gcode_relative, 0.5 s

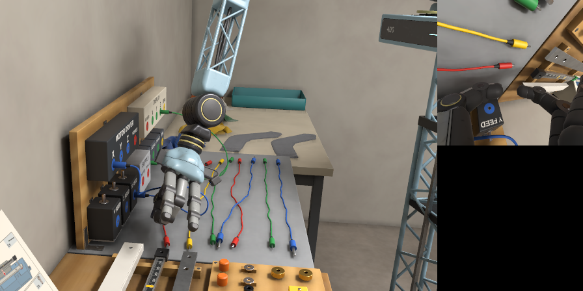R 827 218 55, 39 43 -81, -22 90 38, 23, tips 0 -25 158, 30 125 157, 0 22 160, -30 124 157. Base. Camera 880 1143 529, -18 -94 -30, -98 18 4

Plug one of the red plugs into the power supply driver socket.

G91 G1 X-4.9 Y-5.2 Z2.9 A-5.8 B1.3 C19.8 S23.3
